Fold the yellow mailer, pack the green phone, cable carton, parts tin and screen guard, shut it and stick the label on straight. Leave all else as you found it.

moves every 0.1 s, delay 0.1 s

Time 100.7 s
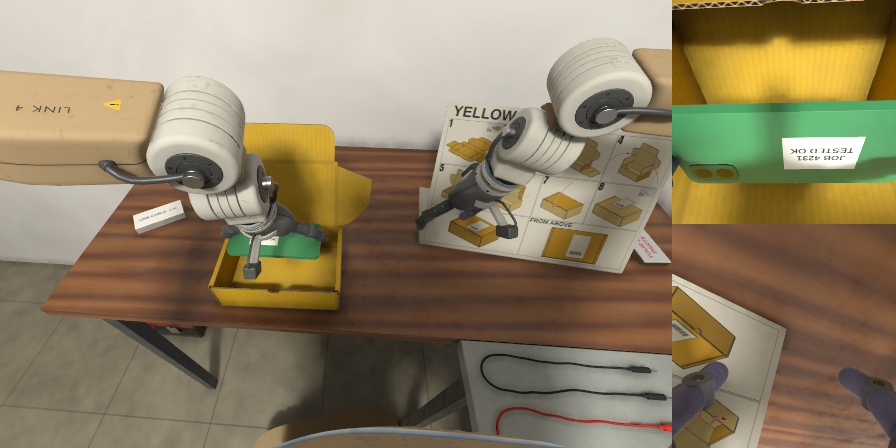C550 R553613339484594529405494468080t500451646i500548646e612536300 L475614328502591542400501504126t500591634i500418642e426530285

L498527498
L499526498
L499527498
L500526498
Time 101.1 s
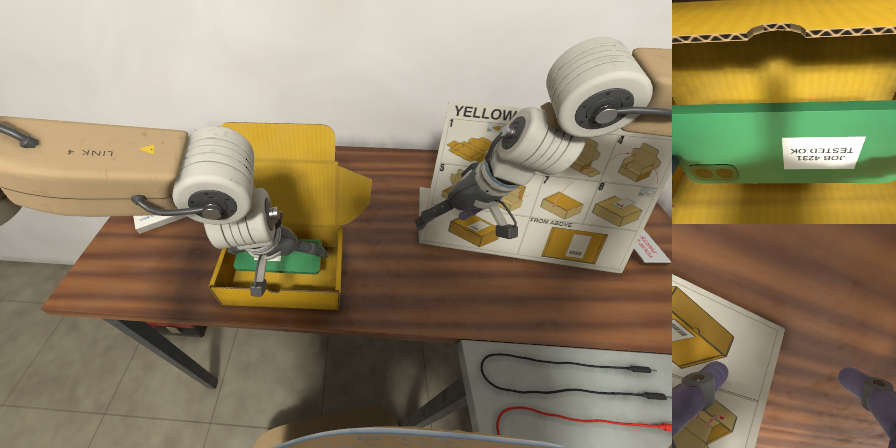C550 R553613339484594529405494468080t500451646i500548646e612535300 L475626328502591542400501504126t500591634i500418642e427539286

L500525498
L499522498
L499517498
L499512499
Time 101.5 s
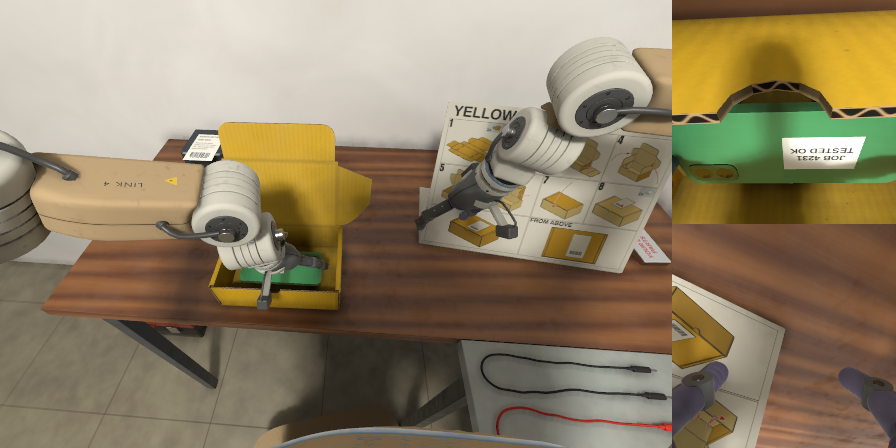C550 R553613339484594529405494468080t500451646i500548646e612535300 L475636328502591542400501504126t500591634i500418642e428546286

L499509499
hold
L499501498t500487507i500518507
Lt500496502i500506503
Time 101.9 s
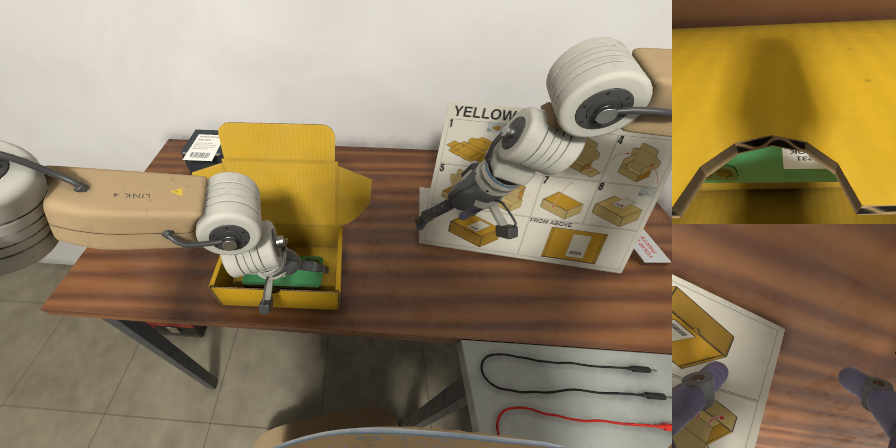C550 R553613339484594529405494468080t500451646i500548646e612535300 L475640328503591542400502504126t500591635i500418642e428550286

Lt500502499i500499500
Lt500504497i500498499
L500499498t500505496i500497498
Li500498498e505496501
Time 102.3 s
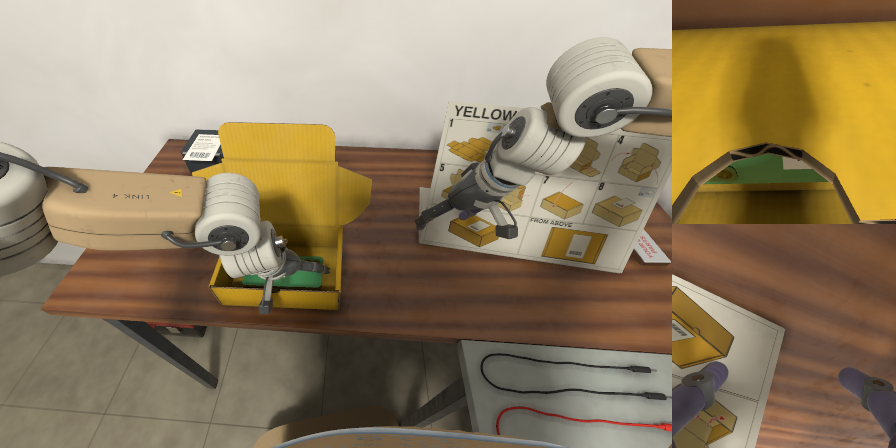C550 R553613339484594529405494468080t500451646i500548646e612535300 L475640328503591542400502504126t500594633i500415641e427550286

Lt500499500
Lt500495504
Lt500494505i500499499
Li500499499
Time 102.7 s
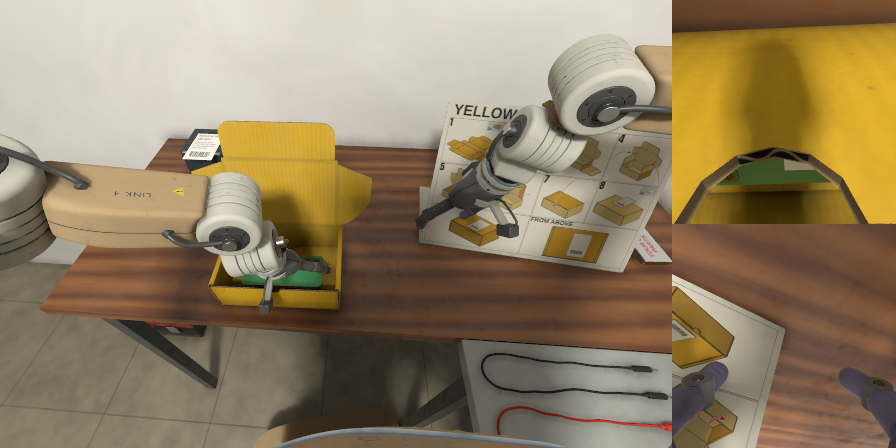C550 R553612339484594529405494468080t500451646i500548646e612535300 L475640328503591542400501504126t500593633i500413639e428548286

Lt500497502
Lt500497502
Lt500496502
hold
Li500500501
Lt500497502
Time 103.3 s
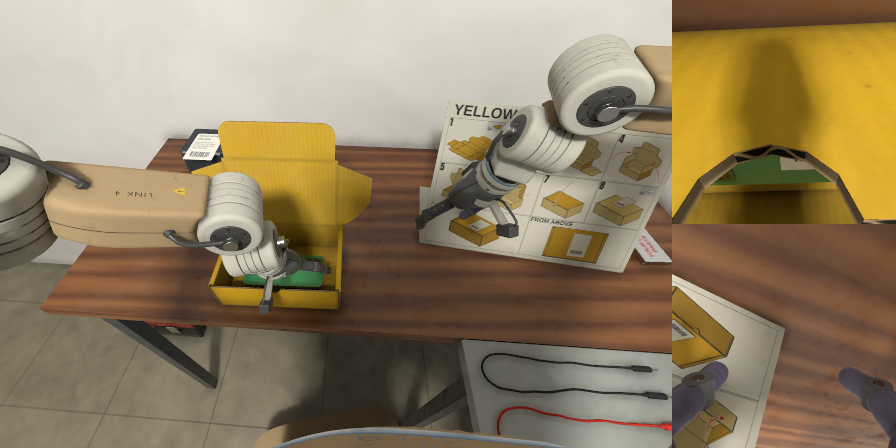C550 R553612339484594529405494468080t500451646i500548646e612535300 L475639328502591542400501504126t500590635i500413638e429548286

hold
L499488499i500501500
L499472499
L499462499t500500501i500500499
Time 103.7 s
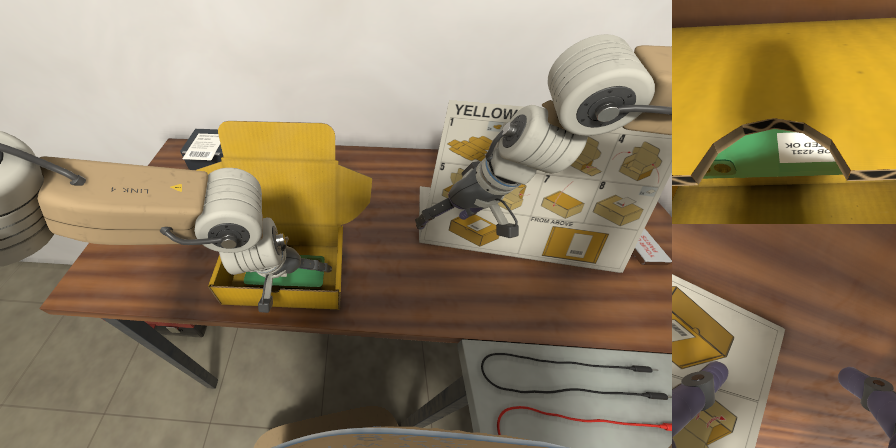C550 R553612339484594529405494468080t500451646i500548646e612535300 L475636328502591542400501504126t500588637i500413639e428547286

L499460498t500503498i500494495
L499459499t500504498i500495496
L499460499t500499501i500502501
L484466503500500503500t500490508i500513509
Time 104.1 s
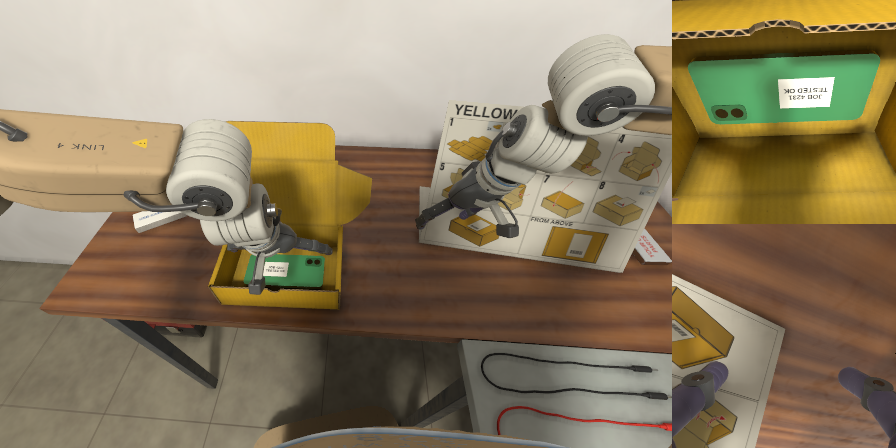C550 R553612339484594529405494468080t500451646i500548646e612535300 L475620328503590542400501504126t500590635i500409636e426537286

L462473509500499505500t500488508i500513508e482475494
L448477511501498506500t500487508i500512508e475472491
L443478510501497506500t500497501i500505502e473475489
L444477507501496506500t500502499i500501501
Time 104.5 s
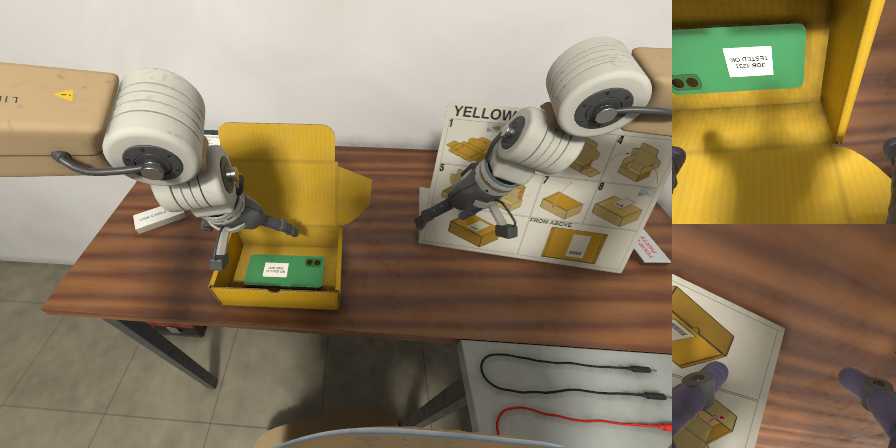C550 R553613339484594529405494468080t500451646i500548646e612535300 L460610331496590543400494502126t500577645i500422645e419527283

L445477505500496505500t500499501i500503502
L444476504501496504500
L443477503501496503500t500495502i500506502
L442478503502495501500i500502501
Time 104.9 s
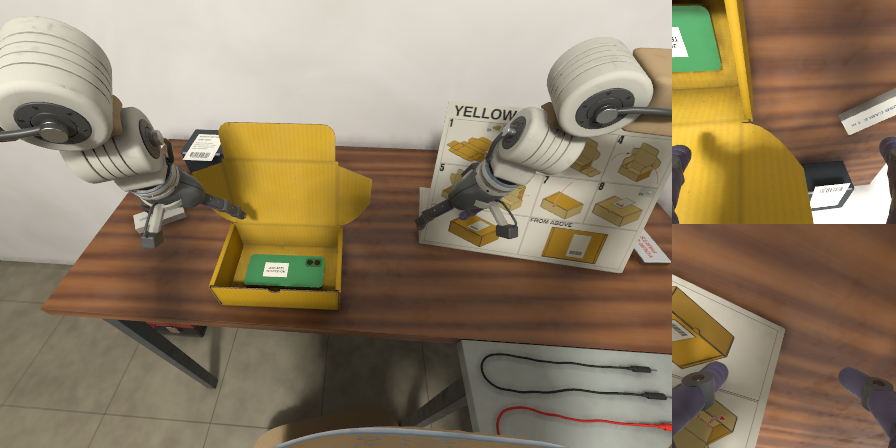C550 R554613339484594529405494468080t500451646i500548646e613535300 L437601334488589544401488497126t500577645i500425646e406520277

L443480504504493499500
L444486512506491498500e469501479
L447495521509489496500e475510485
L456509531510487495500e484522496
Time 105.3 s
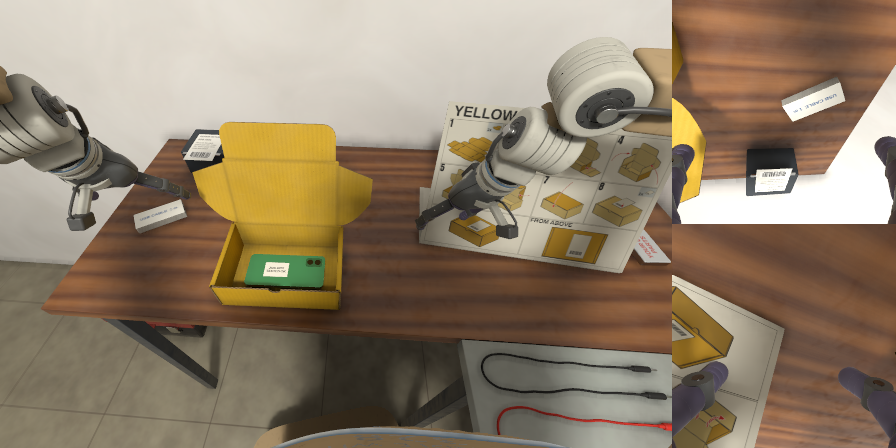C550 R554613340484594529405494468080t500451646i500548646e613535301 L414594338485587548401491486126t500574646i500426647e391518267

L464523536510485495500e496529508
L475536536507484496500
L483545532505485497500
L490550526503486498500
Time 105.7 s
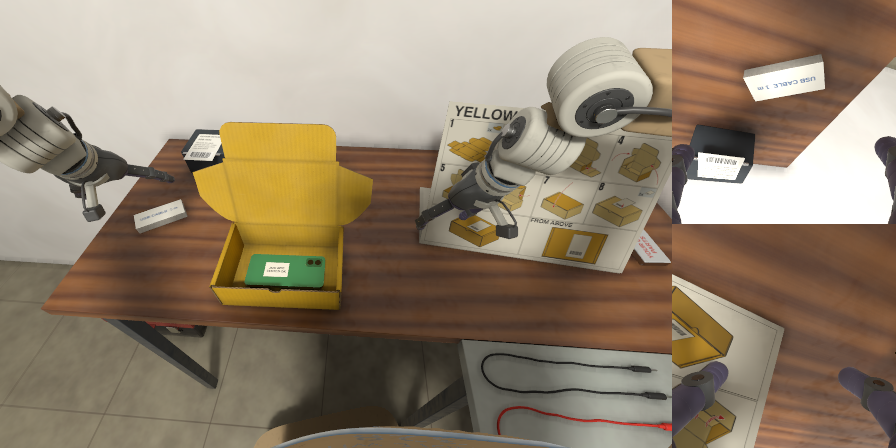C550 R554613340484594529405494468080t500451646i500548646e613535300 L400605352480583553406500465126t500574646i500426647e389528269

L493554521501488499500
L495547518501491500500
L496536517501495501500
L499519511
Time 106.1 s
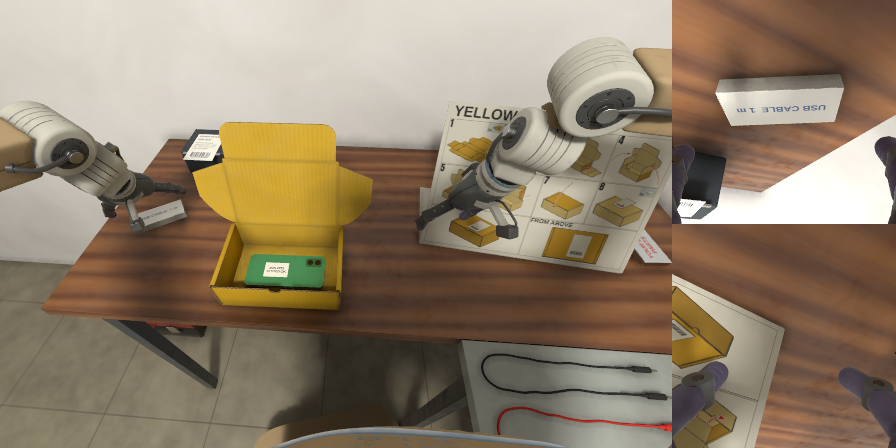C550 R554613339484594529405494468080t500451646i500548646e613535300 L395626362473582550413501451126t500574646i500426647e399544277

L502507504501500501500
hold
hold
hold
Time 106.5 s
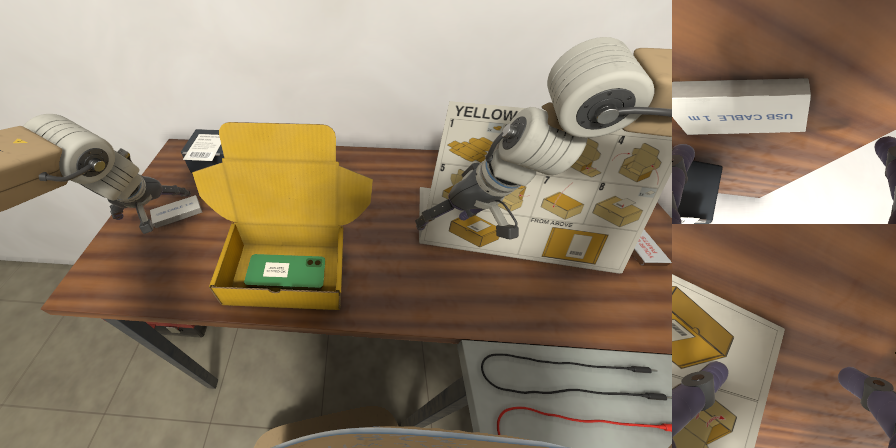C550 R554613339484594529405494468080t500451646i500548646e613535300 L395629364472582550413500450126t500574646i500426647e404548280

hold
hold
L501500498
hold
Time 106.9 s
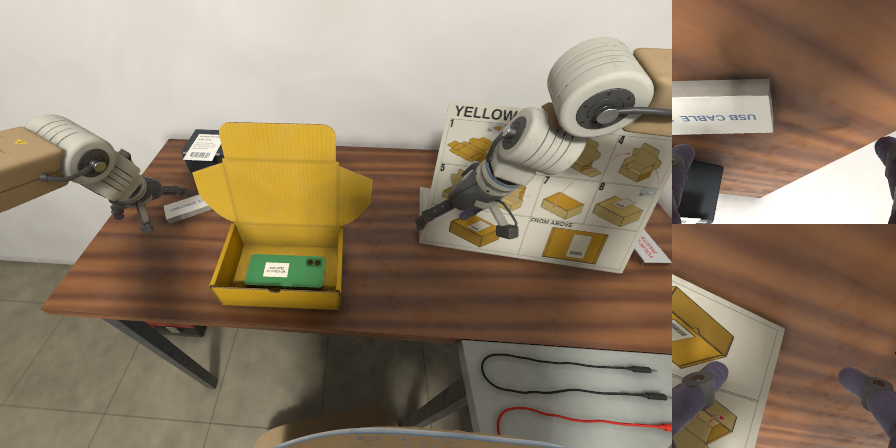C550 R554613339484594529405494468080t500451646i500548646e613535300 L395629364472582550413501450126t500574646i500426647e404549280

hold
hold
L488489477495492496500
L477481457490485493500e479480491
L475478454490484492500e478477490
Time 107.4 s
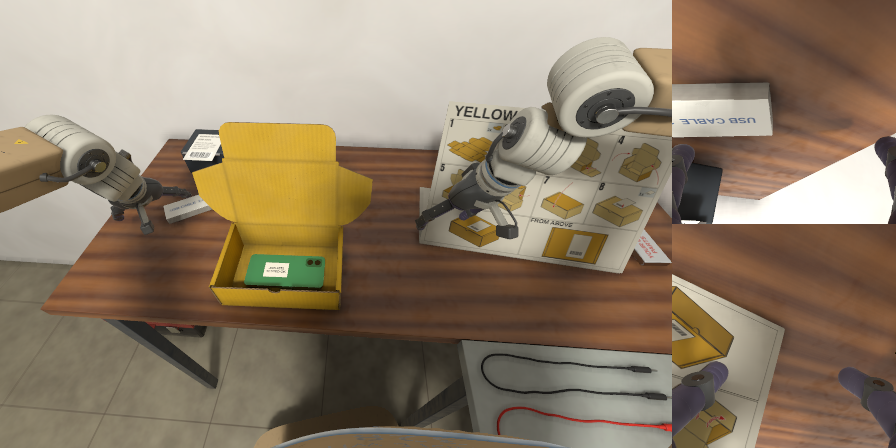C550 R554613339484594529405494468080t500451646i500548646e613535300 L394629361471583547415501447126t500574646i500426647e402547279

L482483463492487494500
L491489478495493497500
L497495491497497499500
L500498497
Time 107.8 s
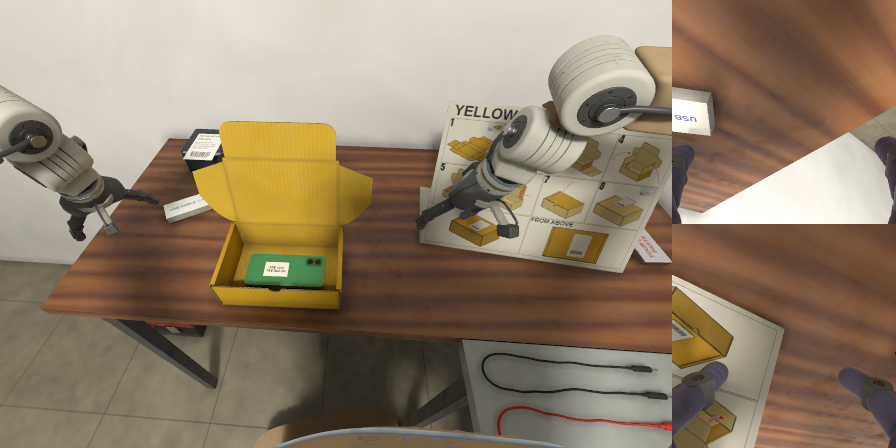C550 R554612339484594529405494468080t500451646i500548646e613535300 L387622347472590534426501433126t500574646i500426647e394540274

hold
B500500499
B501503490
B502509473
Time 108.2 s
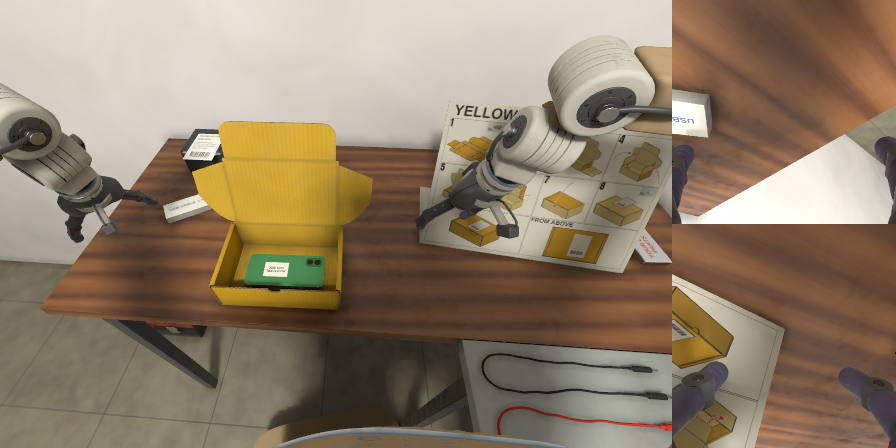C550 R554612339484594529405494468080t500451646i500548646e613535300 L387622346472590532426501433126t500574646i500426647e394539274

B503514455
B503518442
B503520438
B503519441
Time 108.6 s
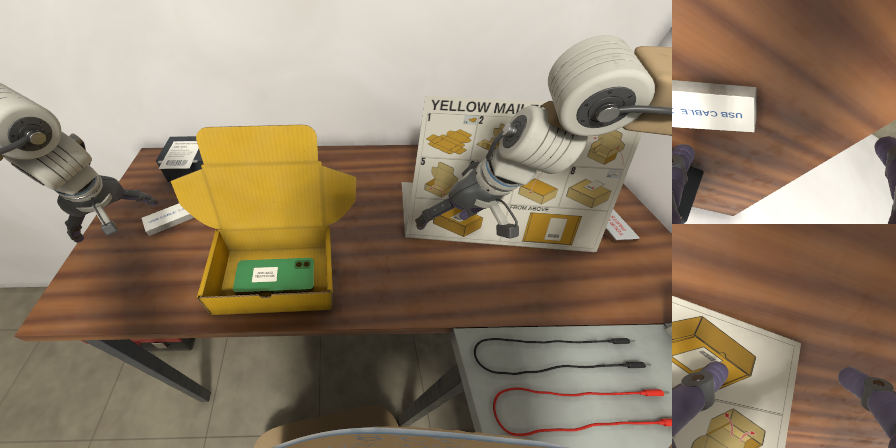C550 R554612339484594529405494468080t500451646i500548646e614535298 L387621346472590532426501433126t500574646i500426647e395539277

B503515453
B502510469
hold
hold
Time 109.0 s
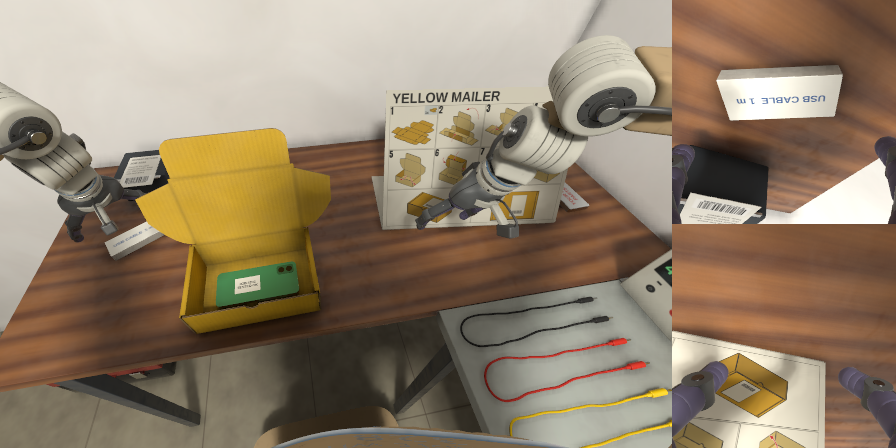C550 R554612339484594529405494468080t500451646i500548646e613535300 L387622346472590532426501433126t500574646i500426647e395539275

hold
hold
hold
L498513498
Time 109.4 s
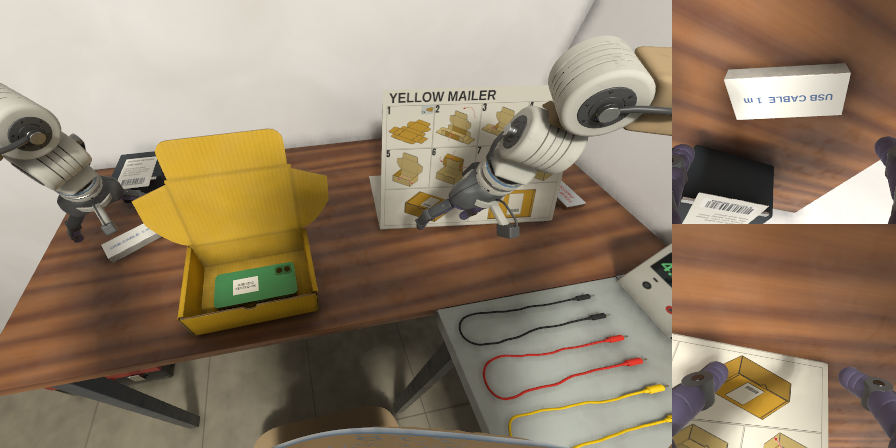C550 R554612339484594529405494468080t500451646i500548646e613535300 L387621346471590532426501433126t500574646i500426647e394539275

L497525497500499499500
L498520496
hold
hold
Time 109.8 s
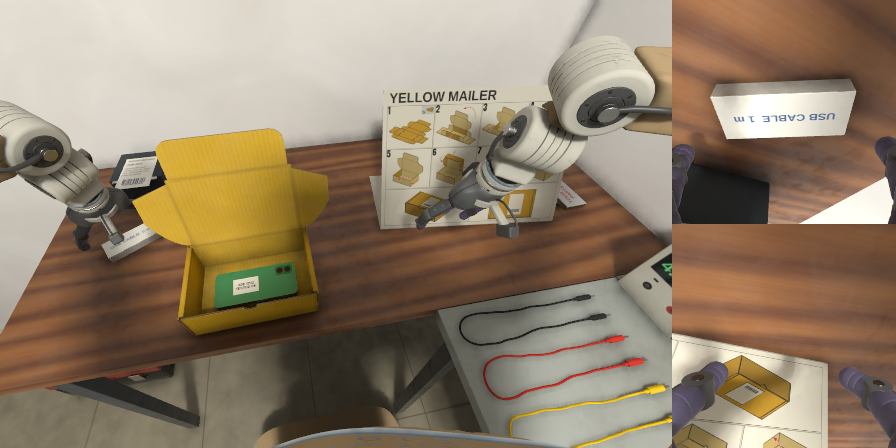C550 R554612339484594529405494468080t500451646i500548646e613535300 L386629346472591531427501432126t500574646i500426647e395544275

hold
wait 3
L500498499
hold
hold
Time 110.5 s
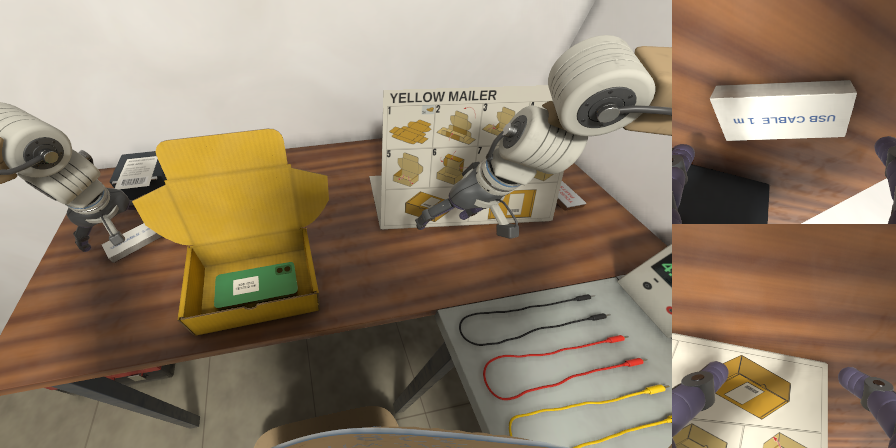C550 R554612339484594529405494468080t500451646i500548646e613535300 L386629346472591532427501432126t500574646i500426647e395544275

hold
L500506498
L500512498
L500514498
L500512498
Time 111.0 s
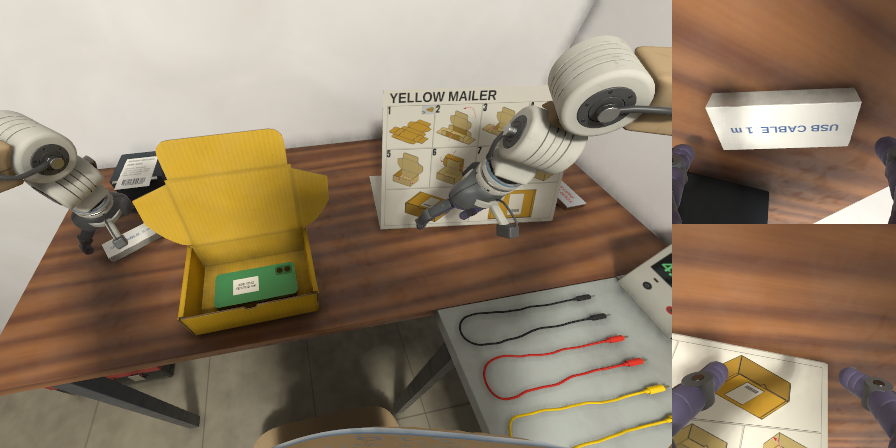C550 R554612339484594529405494468080t500451646i500548646e613535300 L386632346472591531427501432126t500574646i500426647e395545275

L500511498
L500509498
L500505499
hold
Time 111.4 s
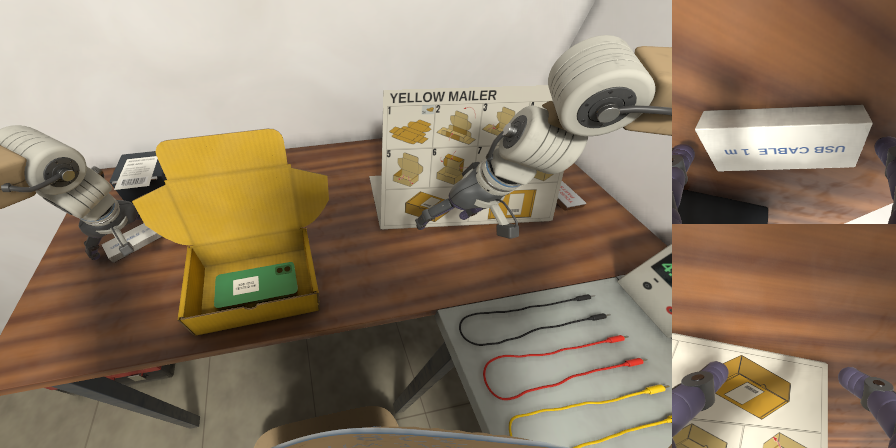C550 R554612339484594529405494468080t500451646i500548646e613535300 L386637346472591531427501432126t500574646i500426647e396549275

L500499498
hold
Lt500494501i500505500
hold
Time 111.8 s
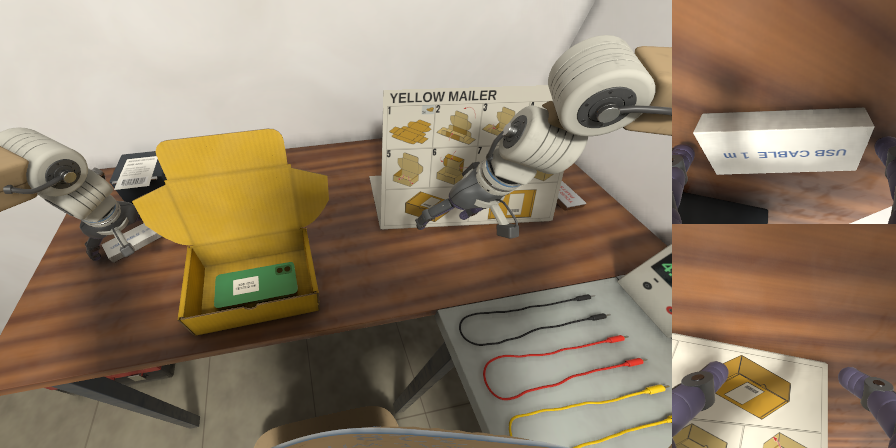C550 R554612339484594529405494468080t500451646i500548646e613535300 L386637346472591532427501432126t500574646i500426647e396549275

Lt500495500
Lt500497499i500503499
Lt500498499i500504499
Lt500497500i500504500
Lt500497500i500505500
Lt500497500i500505500
Lt500497500i500505500
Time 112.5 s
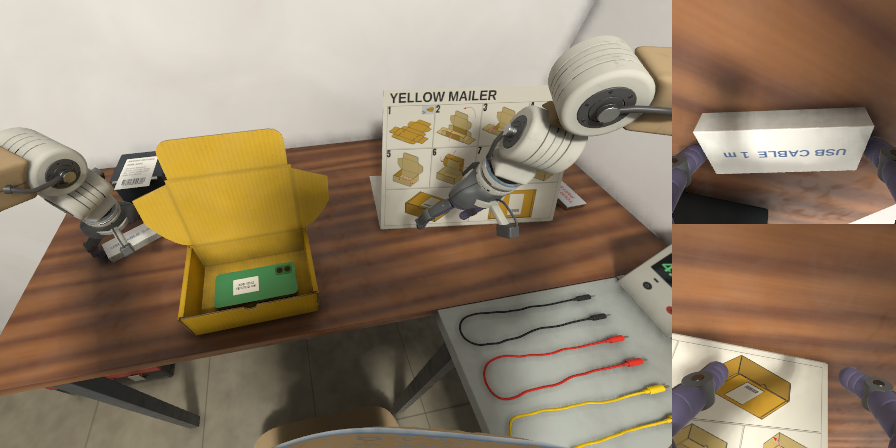C550 R554612339484594529405494468080t500451646i500548646e613535300 L386637346472591532427501432109t500564646i500438647e396549275

Lt500497500i500505500
Lt500498501i500505501
Lt500491502i500516502
Lt500483503i500527502
Lt500480502i500529501
Lt500479501i500530499
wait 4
L500493498
L500486499
